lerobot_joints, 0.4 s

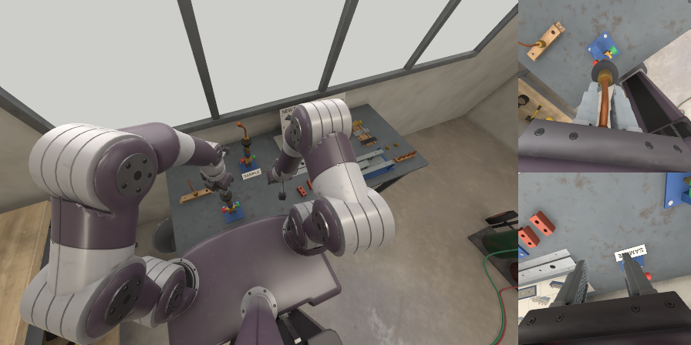R joints 8 -13 74 108 -1 -7 1, 327 -227 1018, 29 -4 -96, 14 99 0, 51. L joints -36 4 37 106 0 34 167, 316 4 1118, 0 1 -100, -75 -66 0, 22. Torso joints 869. Base. Camera 3 -25 1728, 47 -18 -86, -36 -93 0
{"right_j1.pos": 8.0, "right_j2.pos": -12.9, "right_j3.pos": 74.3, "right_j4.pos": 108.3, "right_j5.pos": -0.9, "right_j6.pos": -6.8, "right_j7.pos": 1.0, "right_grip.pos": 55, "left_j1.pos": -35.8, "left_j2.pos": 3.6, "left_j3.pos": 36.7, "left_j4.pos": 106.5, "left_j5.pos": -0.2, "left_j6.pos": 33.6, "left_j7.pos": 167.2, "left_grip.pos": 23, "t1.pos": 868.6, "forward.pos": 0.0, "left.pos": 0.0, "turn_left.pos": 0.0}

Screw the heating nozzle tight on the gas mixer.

{"right_j1.pos": 8.0, "right_j2.pos": -12.9, "right_j3.pos": 74.3, "right_j4.pos": 108.3, "right_j5.pos": -0.9, "right_j6.pos": -6.9, "right_j7.pos": 1.0, "right_grip.pos": 55, "left_j1.pos": -35.6, "left_j2.pos": 3.7, "left_j3.pos": 36.5, "left_j4.pos": 106.4, "left_j5.pos": -0.5, "left_j6.pos": 33.7, "left_j7.pos": 146.3, "left_grip.pos": 0, "t1.pos": 868.6, "forward.pos": 0.0, "left.pos": 0.0, "turn_left.pos": 0.0}
